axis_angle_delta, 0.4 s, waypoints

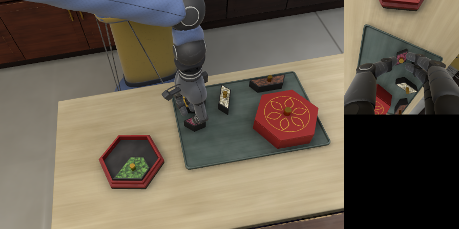R 685 55 885, -1 0 -100, -96 -27 1, 20, tips 0 -22 177, 15 20 178, -15 21 178. Camera 1248 -73 1693, -58 7 -81, 22 97 -7

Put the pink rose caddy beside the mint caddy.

position: 0.2 0.1 -2.6; rotation: 0.87 -0.49 -0.02 0.7; gripper: 2.0; thumb: 0.0 0.0 0.0; index: 0.0 0.0 0.1; middle: 0.0 0.0 0.0
